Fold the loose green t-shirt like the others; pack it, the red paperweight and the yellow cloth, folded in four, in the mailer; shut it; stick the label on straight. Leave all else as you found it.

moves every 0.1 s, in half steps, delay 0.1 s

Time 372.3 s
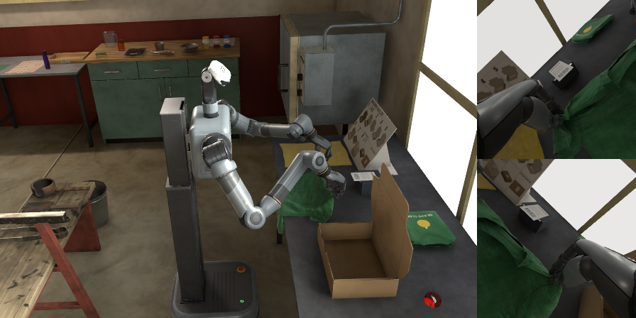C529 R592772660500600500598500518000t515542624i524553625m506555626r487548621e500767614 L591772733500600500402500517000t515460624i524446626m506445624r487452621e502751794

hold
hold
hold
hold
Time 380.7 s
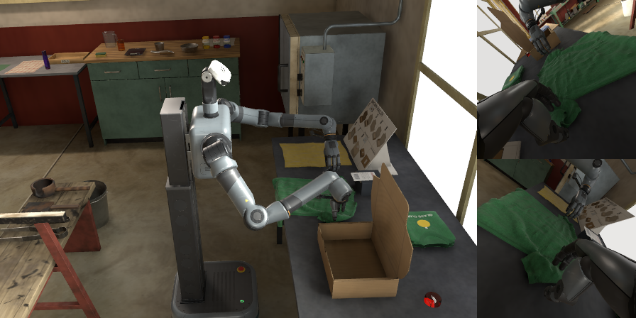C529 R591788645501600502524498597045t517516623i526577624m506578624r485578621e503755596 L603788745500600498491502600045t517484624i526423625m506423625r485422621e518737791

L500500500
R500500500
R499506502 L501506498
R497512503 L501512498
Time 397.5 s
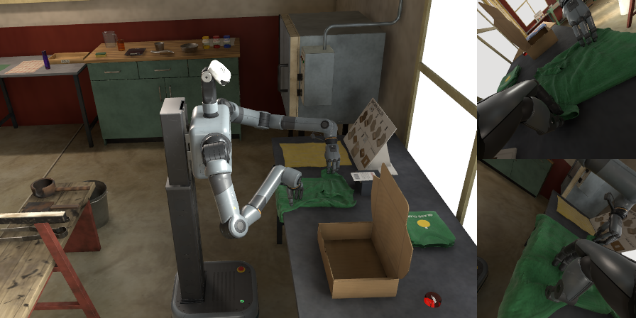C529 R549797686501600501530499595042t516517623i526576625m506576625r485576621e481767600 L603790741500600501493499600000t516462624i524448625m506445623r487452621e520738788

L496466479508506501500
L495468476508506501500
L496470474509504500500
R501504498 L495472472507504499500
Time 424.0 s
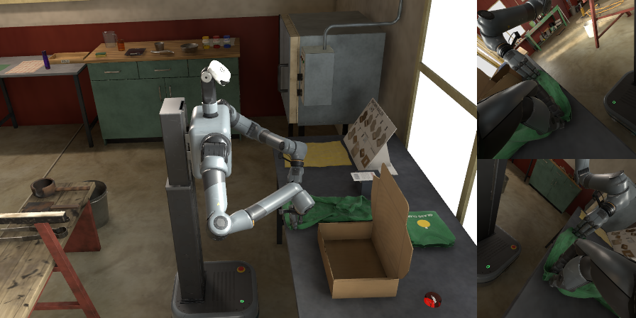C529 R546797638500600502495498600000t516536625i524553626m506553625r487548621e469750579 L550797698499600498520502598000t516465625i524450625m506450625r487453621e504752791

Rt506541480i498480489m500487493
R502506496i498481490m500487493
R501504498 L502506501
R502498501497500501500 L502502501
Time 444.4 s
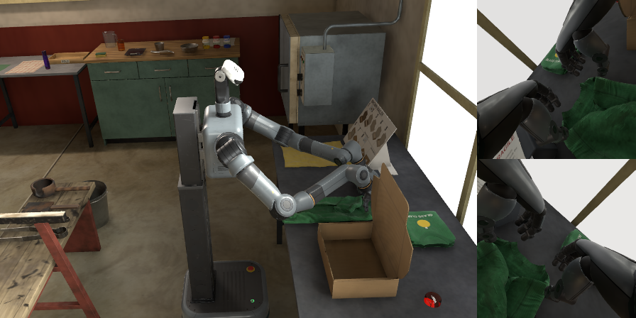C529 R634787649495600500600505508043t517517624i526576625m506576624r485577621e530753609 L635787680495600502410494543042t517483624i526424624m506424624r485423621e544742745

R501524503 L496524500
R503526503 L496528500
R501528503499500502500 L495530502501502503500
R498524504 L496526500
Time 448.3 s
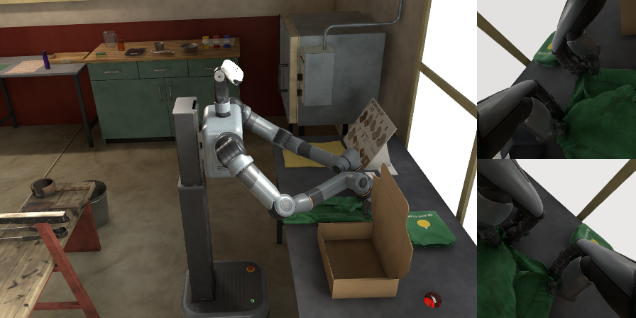C529 R634797650493600500600507507016t516524624i524558626m506555625r487549621e530754612 L633797680494600503411493545010t517474624i524449625m506447625r487447621e543745743

Ri499492499m500494500 Lt500496500i500501500m500501500
Ri499493499m500494500 Lt501484497i499507498m500503498
Rt501510498i500495498m500498498 Lt503471491i499514494m500507496
Rt502524494i499489495m500495496 Lt504463485i498519490m500510494
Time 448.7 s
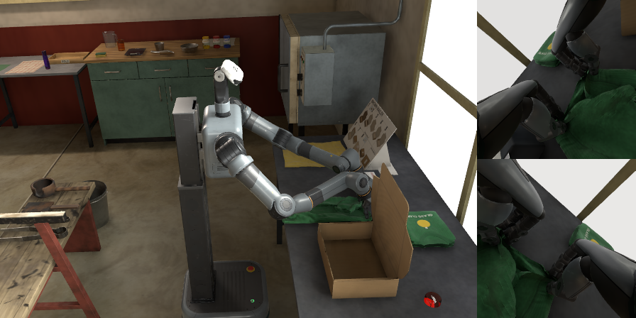C529 R634797650493600500600507507010t516524624i524552625m506550625r487548621e530754612 L633797680494600503411493545005t517473624i524453624m506449625r487452621e543745743

R501512498t504535488i499483492m500492495
Rt505536486i499485492m500491496 L502512501m500510495
Rt505534486i499484492m500491496 Lt504466485m500511495
Rm500490495
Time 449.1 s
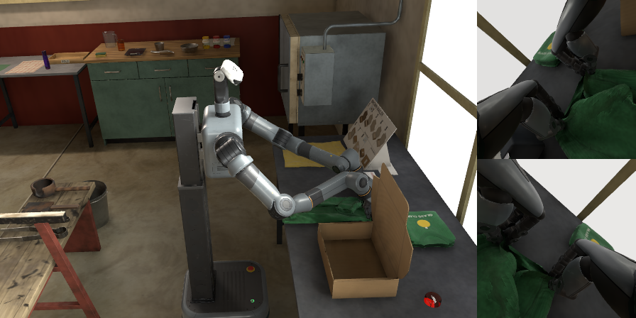C529 R633797650493600500599507507000t516532623i524548624m506549624r487548621e530754612 L633797680494600503411493545000t517468623i523453624m506451624r487453621e542745743

Rt505533486i498481491m500489495
Rt505534485 L502514501
R501514498t505535485
Rm500489494 L502512501
R501512498
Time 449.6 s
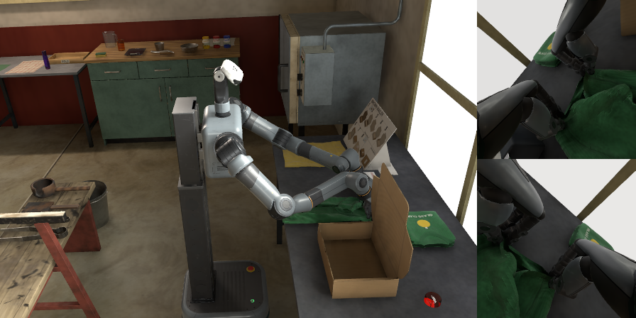C529 R633797650493600500600507507000t516532623i523547624m506548625r487548621e530754612 L633798680494600503411494545000t517468623i524453624m506451624r487453621e542745743

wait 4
R501514498
hold
L502514501
hold
hold
R501508498500500500500 L499506502
R499500497 L497500501500500500500
R495488498499500497500 L495488502t504466485
R490478498 L490476502499500497500m500511494
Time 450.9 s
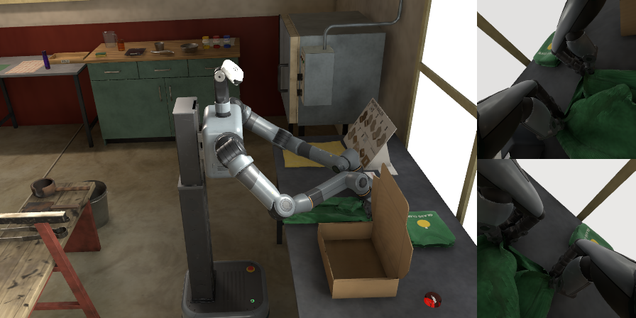C529 R633797650493600500600507507000t516533623i524548624m506548625r487548621e529755612 L633797680494600503411494545000t517468623i524452624m506451625r487453621e542745744

R486470498500498496500t506535484 L487470501497500497500
R486468498501498494500 L487470501497500497500e499500526
R486472498501498494500 L486470502498500495500e500500529
R487474499500498496500 L486472502498500495500
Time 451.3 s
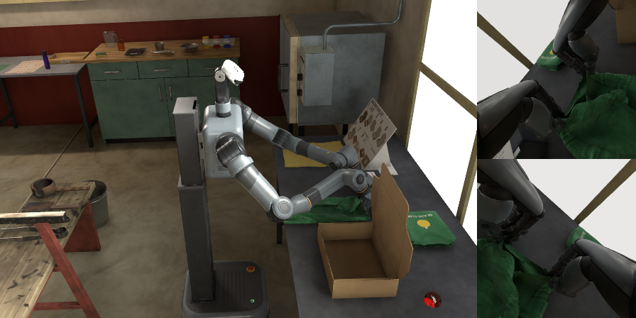C529 R631790650497600500600503508000t515533623i524547624m506549625r487548621e526755608 L630791680497600501411497545000t516467623i524452624m506451625r487453621e542746750

R489478500502498496500 L488478501
R491484500 L493484501498500499500
R496492500 L497492501
R500496500498500499500
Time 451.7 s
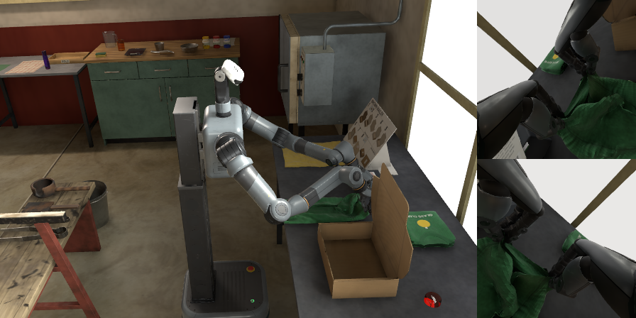C529 R629786650499600500600500509000t515533623i524548624m506549625r487548621e525756606 L628786680499600500411499545000t516467623i524452624m506451625r487453621e541747752

L500500500
R500500500500500500500
R498500499
R496496498 L496494500501500498500
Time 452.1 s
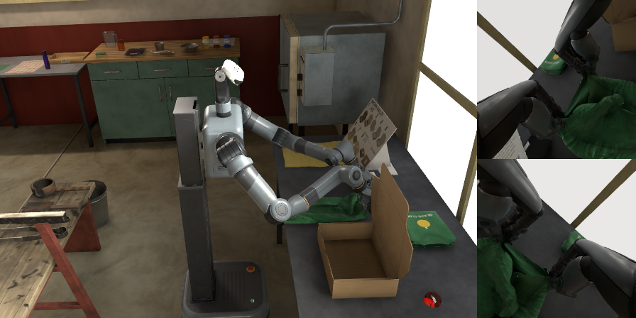C529 R629786650500600500600500509000t515533623i524548624m506549625r487548621e525756606 L628786680499600500411499545000t516467623i524452624m506451625r487453621e541747752

R492488499 L491488500
R485478500499498497500 L484480502499500497500
R478468501500496496500 L478470501500500496500
R475464502500496496500 L476464500500500496500
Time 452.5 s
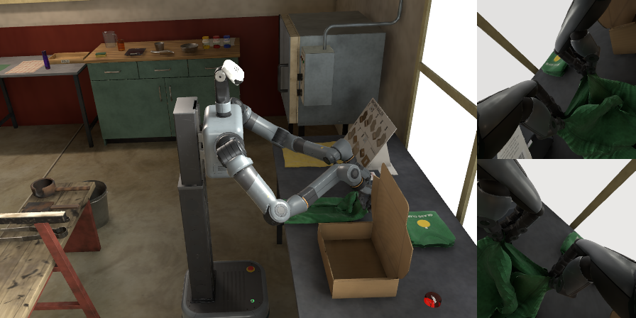C529 R627783650501600500600499510000t515533623i524548624m506549625r487548621e524756605 L626783680501600500411501545000t516467623i524452624m506451625r487453621e540748754

R473464501500498496500 L476462500500502496500
R473464501500498496500 L476464500500502496500
R473466501 L475466502500500496500
R473466501500496496500 L473466501500498496500
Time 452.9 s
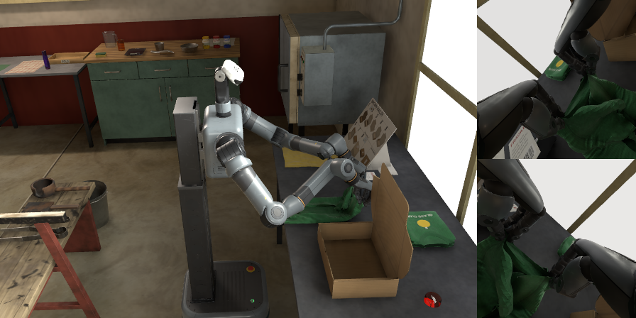C529 R620774650505600500599495512000t515533623i524548624m506549625r487548621e520756601 L620774681506600500411505545000t516467623i524452624m506451625r487453621e539749758

R471466500501496494500 L471466500500498496500
R470468500501498494500 L470466500501500494500
R469468501499498493500 L468468499501500494500
R473474501498498495500 L471474500501498494500
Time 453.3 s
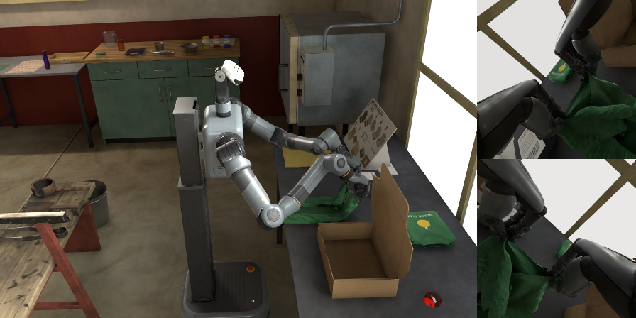C529 R614767650510600500599490514000t515533623i524548624m506549625r487548621e516756598 L614767680510599500411509545000t516467623i524452624m506451625r487453621e537750761

R478478499500500496500 L478480501500498496500
R487488499 L487488501499500497500
R496496500
hold
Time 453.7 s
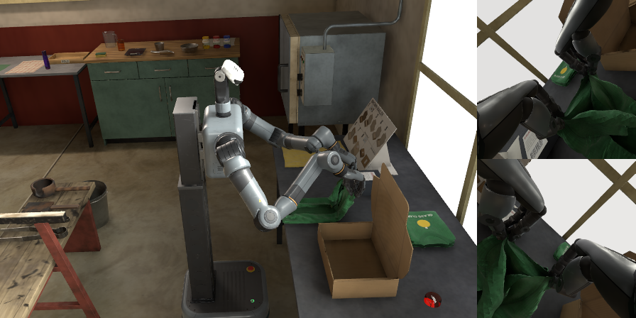C529 R611764650512599500598488514000t515533623i524548624m506549625r487548621e514757597 L611764681513599500411512544000t516467623i524452624m506451625r487453621e536751762

hold
hold
B498500500
B488500500
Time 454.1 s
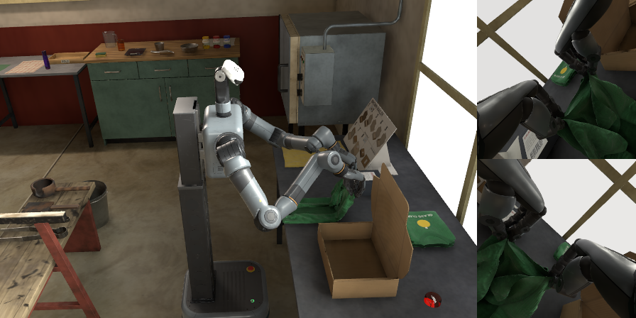C529 R611764650512599500598488514000t515533623i524548624m506549625r487548621e514757597 L611764681513599500411511544000t516467623i524452624m506451625r487453621e536751762

B472500500
B458500500
B448500500
B443500500
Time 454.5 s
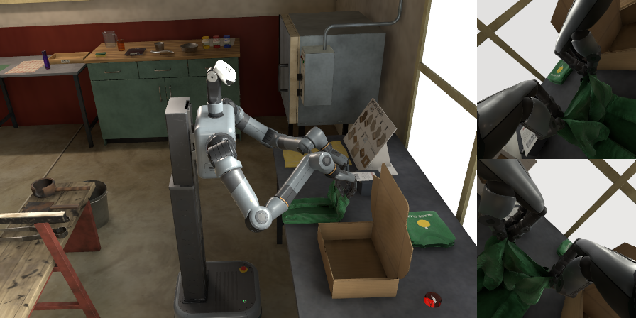C529 R599765650511599500598489514000t516533623i524548624m506549625r487548621e504757597 L599765680512599500411511544000t516467623i524452624m506451625r487453621e526751762

B445500500
Ri498481490 B452500500
B464500500
B479500500
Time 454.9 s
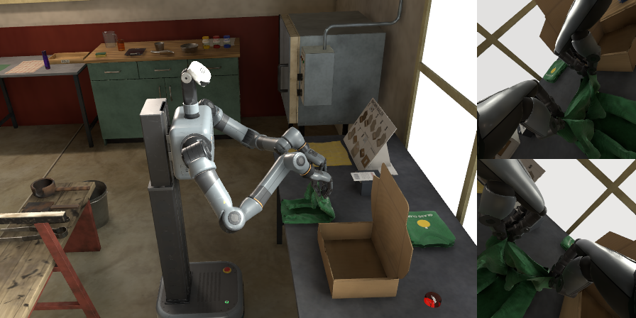C529 R575764649512599500598488514000t516533623i524548624m506549625r487548621e481757596 L575764680513599500411512544000t516467623i524452624m506451625r487453621e503751761

hold
hold
hold
hold
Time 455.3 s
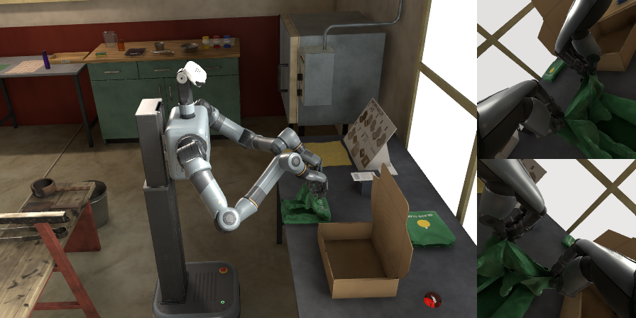C529 R573764649512599500598488514000t516533623i524548624m506549625r487548621e476757596 L572764680512599500411511544000t516467623i524452624m506451625r487453621e498751761

hold
R496496500
hold
hold
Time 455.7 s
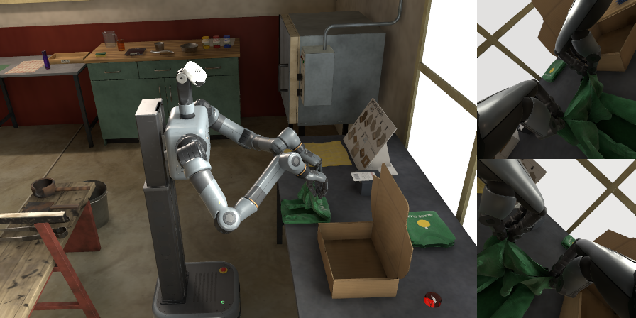C529 R572764649512599500598488514000t516533623i524548624m506549625r487548621e476757596 L572764680513599500411511544000t516467623i524452624m506451625r487453621e498751761

hold
hold
hold
hold
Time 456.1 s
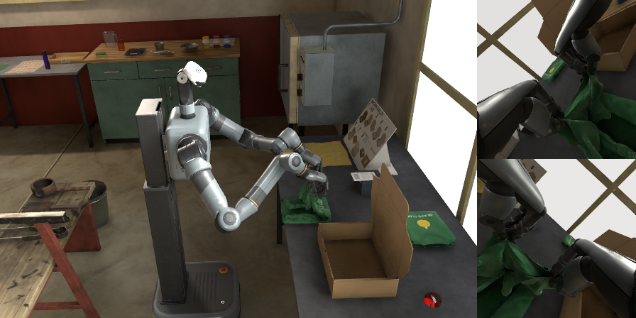C529 R572764649512599500598488514000t516533623i524548624m506549625r487548621e476757596 L572764680513599500411511544000t516467623i524452624m506451625r487453621e498751761

hold
hold
hold
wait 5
R493504501499500497500 L493504501499500497500
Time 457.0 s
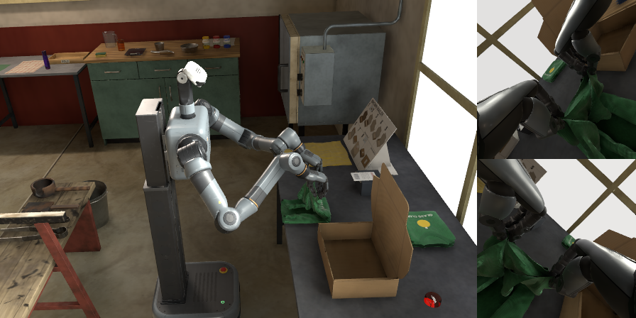C529 R573764649512599500598488514000t516533623i524548624m506549625r487548621e476757596 L572764680513599500411511544000t516467623i524452624m506451625r487453621e498751761

R485508500499498493500 L485508500499500493500
R476512500499498488500 L476512500500498489500
R470516500500498485500 L470514500500498485500
R467520501498496484500 L467518501500498485500
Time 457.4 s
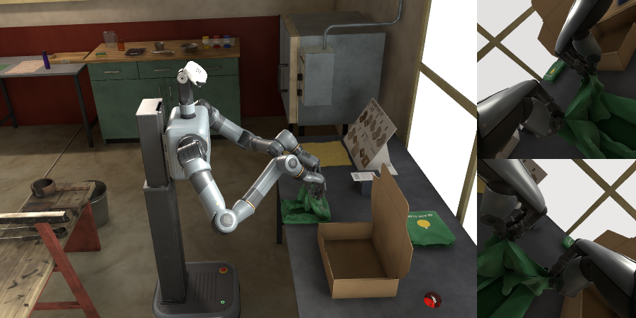C529 R570766650517599500598484515000t516533623i524548624m506549625r487548621e471758595 L570766680517599500411516543000t516467623i524452624m506451625r487453621e495754763

R466520502498496484500 L466520502500498485500
R469520501498498484500 L469522501500498485500
R469522501500498485500 L470524500500500485500
R471524500500498485500 L470524500500500485500
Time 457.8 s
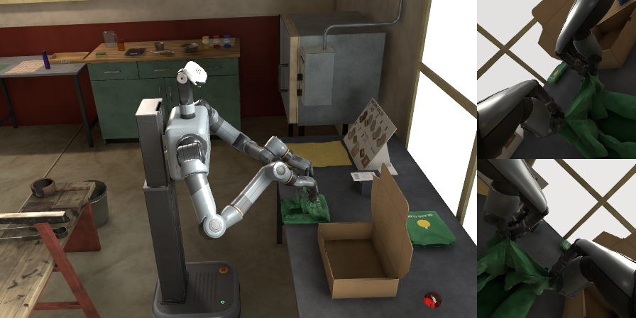C529 R563770650528596500594472517000t516534623i524548624m506549625r487548621e459762593 L563770680529596500413526542000t516467623i524452624m506451625r487453621e489759766

R471526500499500482500 L471524500499500482500
R472528499499500482500 L473526501499500482500
R474528499499500482500 L473528501501500483500
R476528500501500483500 L474528499501500483500
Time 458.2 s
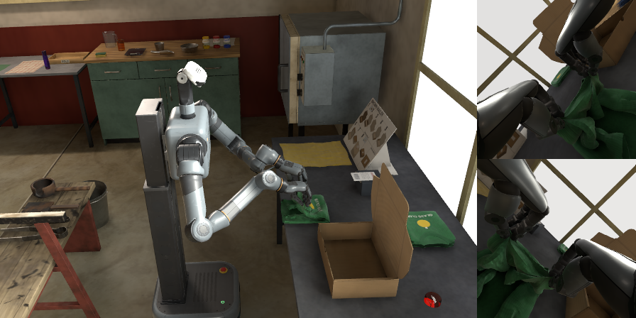C529 R558775650540592500590460518000t516534623i524548624m506549625r487548621e446765594 L558775680541591500417537542000t516467623i524452624m506451625r487453621e482763770

R474530499501500483500e438510516 L474528499499500482500
R477530498499500482500e439508519 L476530500498500484500
R479530497500500485500 L478530501499500487500t505467485
R481532498499500487500 L480530500499500487500
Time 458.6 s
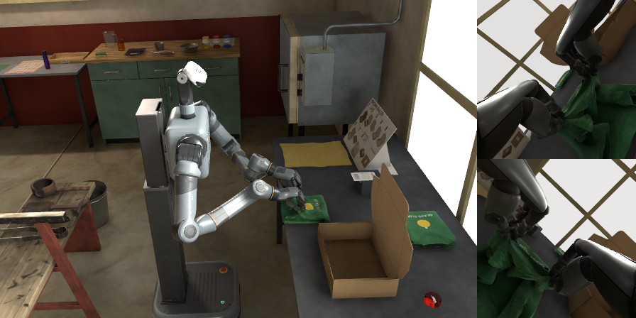C529 R553781650552585500584449518000t516534623i524548624m506549626r487548621e432767597 L552781680552585500422547542000t516467623i524452624m506451625r487453621e475767772

R483534499499500487500 L484530502500500485500
R487528499499500487500 L487526501501500487500e487502510
R489520500500500491500 L489518500500502491500e492500508
L496510500
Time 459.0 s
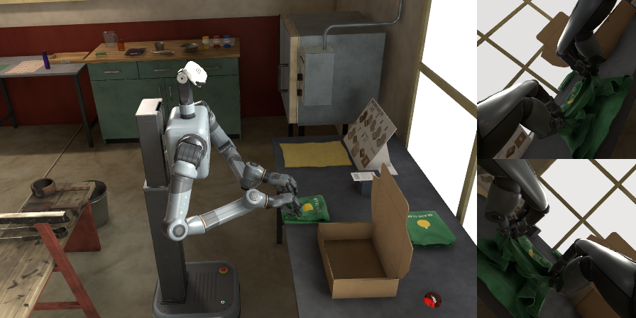C529 R549787650560580500578441518000t516534623i524548624m506549626r487548621e421770606 L549786680560580501427555542000t516467623i524452624m506451625r487453621e470768774

L498504499500500500500
R501500498
L500500500
hold
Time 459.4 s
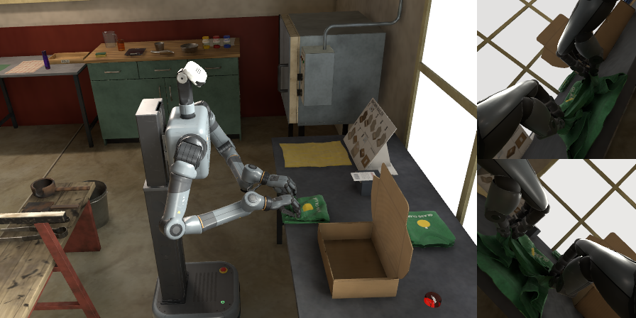C529 R549788650561579500578440518000t516534623i524548624m506549626r487548621e419770608 L548788680562579500428556542000t516467623i524452624m506451625r487453621e469769774

hold
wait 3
R498502499501500498500 L499502502
R496504498 L499504502
R495508496499500497500 L497508503499500497500
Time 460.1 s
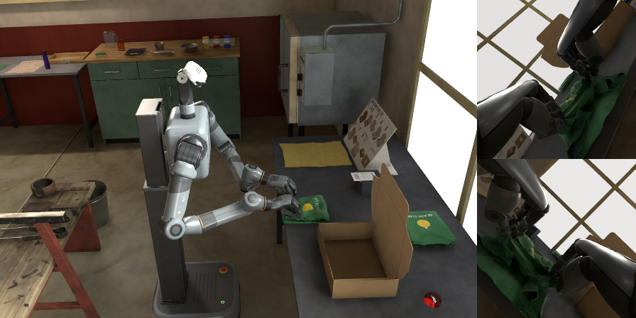C529 R548789650562579501577439518000t516534623i524548624m506549626r487548621e418770609 L548788680562579500428556542000t516467623i524452624m506451625r487453621e469769774

R494510493 L497510503500500496500
R495512491500502496500 L496512505
R494510493 L496512505501500498500
R495508496 L496508505
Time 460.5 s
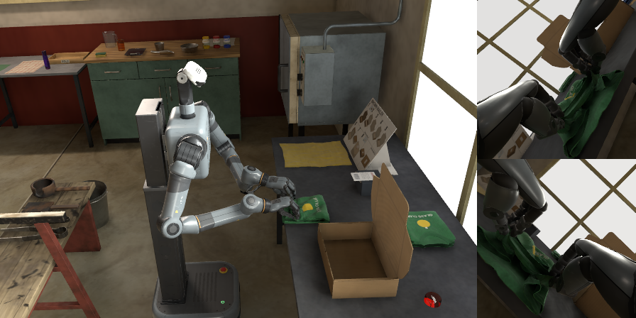C529 R547791649564577500576437517000t516534623i524549624m506549626r487548621e415771613 L547790681563577500430557542000t516467623i524452624m506450625r487453621e467769775

R498506495499500497500 L498506504501500498500
hold
R499502497500500500500
hold
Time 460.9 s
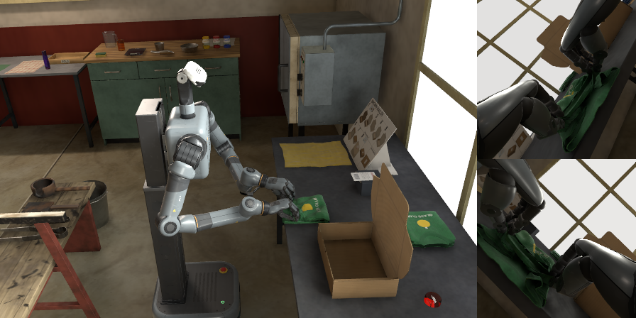C529 R547792648565576500575436517000t516534623i524549624m506549626r487548621e414771615 L547791681564577500430558542000t516467623i524452624m506450625r487453621e467769775

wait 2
Rt505533485 Lt504468486
R500502500t505529488i499484492m500492494r500503500 L498502499t504472489i499516492m500508495r500497500
R499502502t503513495i500500498m500505498r499507500 Lt502488496i500500499m500496498r499493500
R499502502t501495500i501515501m500513500r498517500 L498502499t501505500i501484500m500484499r498483500
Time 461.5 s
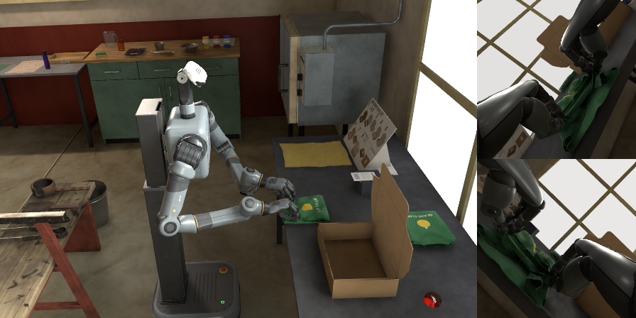C529 R547792648565576500575436517000t516534623i524549624m506550626r487548621e413771615 L547791681564577500430558542000t516466623i524451624m506450625r487452621e467769775

Rt501489501i502519501m500515500r498519500 Lt500511501i502481501m500486500r498481500
Rt501485501i502518499m500515499 Lt500514501i502481499m500484500
Rt500491500i501510499m500509499 Lt500508501m500488500r499493500
Rt500497500i500503500m500504500 Lt500502500i500497500m500495500
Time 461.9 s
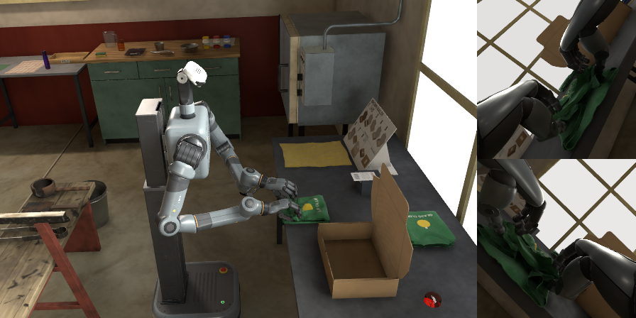C529 R547792648565576500575436517024t517526623i525567625m506566625r486567621e413771615 L547791681564577501430558542025t517474624i525433625m506434625r486433621e467769775

Rr500501500 Lm500501500
Li500502501
Rt500501500i500499500
Li500501500
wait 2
R496498500499500502500 L496498500
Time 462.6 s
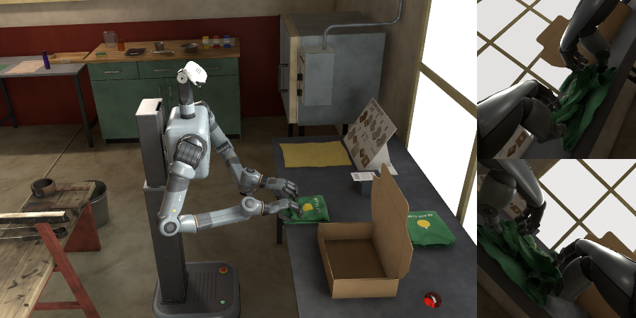C529 R547792649565576500575436517030t517524623i526570625m506570625r485570621e413771615 L547791681564577500430558542030t517476624i526430625m506430624r485430621e467769775

R491494500 L491494500499500502500
R485492500500500504500 L487492501
R482488501500500504500 L482488501498500504500
R483484499499500506500e499484462 L481486503500500504500
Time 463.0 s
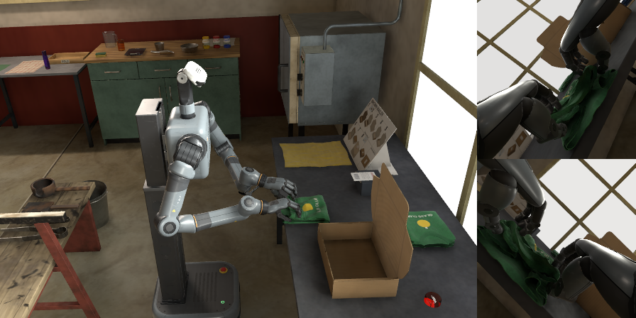C529 R545791648563578500577438518030t517524623i526570625m506570625r485570621e412769612 L545790681563577500430557542030t517476624i526430625m506430624r485430621e466769776

R485482500501498507500e504482456 L483484503499498506500
R487480499500498509500e512482453 L488484501500498509500
R489478500500500511500e518480454 L490480502501500512500
R492478499501500513500e522480455 L490478502501500513500
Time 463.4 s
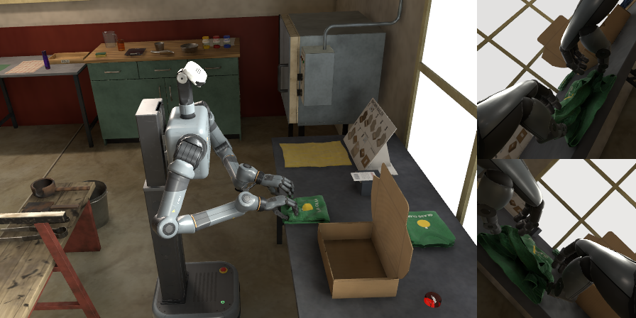C529 R541787648559581500579442518030t517524623i526570625m506570625r485570621e413767604 L541787681560580500427554541030t517476624i526430625m506430624r485430621e465770776

R492478499501500513500e522482460 L492478503499500513500
R492478499499500513500 L492478503500500511500
R491478500500500511500 L492480503501500512500
R493482501500500509500 L492484503500500509500
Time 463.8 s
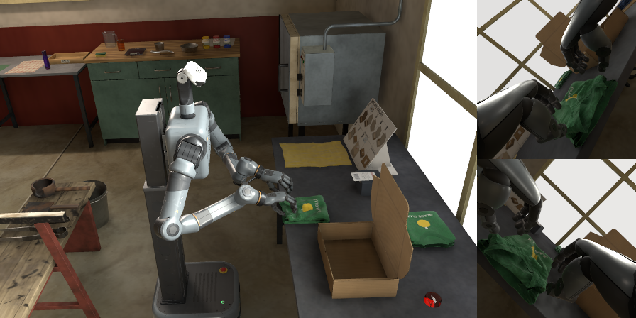C529 R539783647551586500585450518030t517524623i526570625m506570625r485570621e418763595 L539783682552585500422547541030t517476624i526430625m506430624r485430621e466769776

R494488499499500506500 L495488502499500506500
R496492498 L497494501
R500496500499500502500
hold
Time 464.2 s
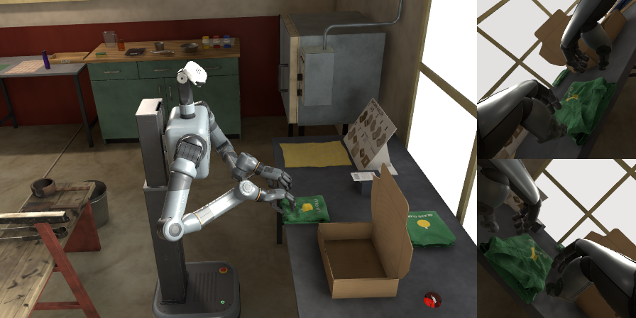C529 R538780647547588500587454518030t517524623i526570625m506570625r485570621e420761592 L538780682547588500420543541030t517476624i526430625m506430624r485430621e466769775

hold
hold
hold
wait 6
R502500501499494502500t500494500i501505500m500506500r499506500 L502498501501506503500t500506500i501494500m500494500r499494500
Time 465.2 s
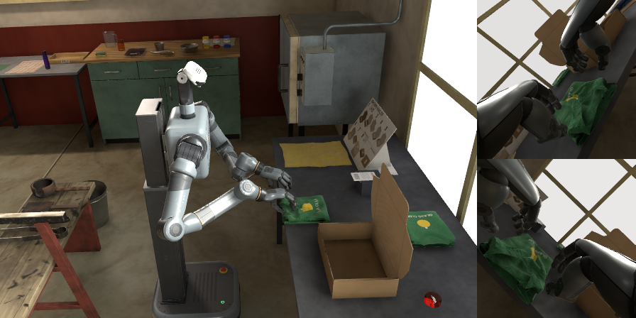C529 R538780647546589500587454518030t517524623i526570625m506570625r485570621e421761592 L538780682548588500420543541030t517476624i526430625m506430624r485430621e466769775

R504500500500486504500t500493500i501507500m500507500r499507500 L505498504501512507500t500507500i501493500m500493500r499493500
R509498500499478506500 L508500506500518509500e517478530
R511498500499472508500t500497500 L509500504500524511500
R510496502498468510500 L511498505500526511500r500499500
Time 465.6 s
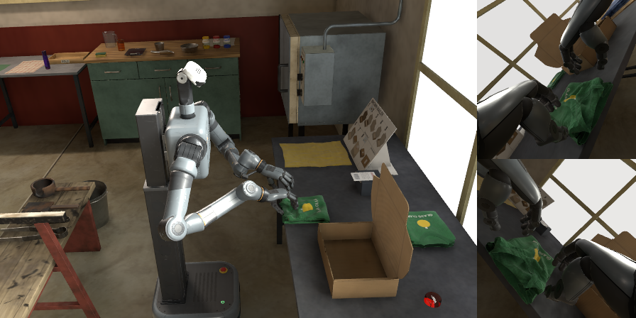C529 R539780647542591506585458531043t517518623i526577625m506577625r485577621e426753583 L539780683542591495423538552043t517483624i526424625m506423624r485423621e470765781

R510496502498468510500 L510498507500526511500
R510496502499470508500 L510498507499526513500
R508498501500470511500 L512498508501526513500
R508500501500468511500 L510498507501526512500
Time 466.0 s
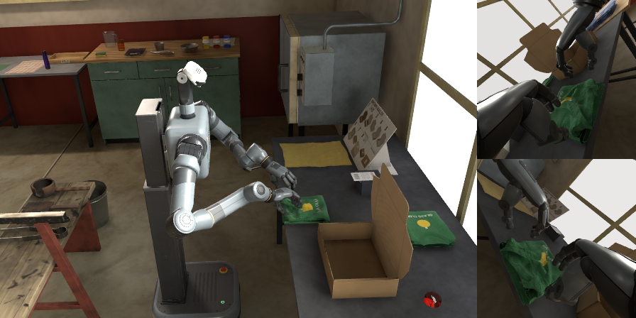C529 R541780648533594513579465551043t517517623i526577625m506577625r485577621e437737571 L541780684532594487432532566043t517483624i526423625m506423624r485423621e475758788

R511498500498468510500 L511498505500526511500
R510500502498470510500 L511500505499526513500
R510500502500470511500 L510502507499526513500
R511500500500470511500 L508502506500524511500
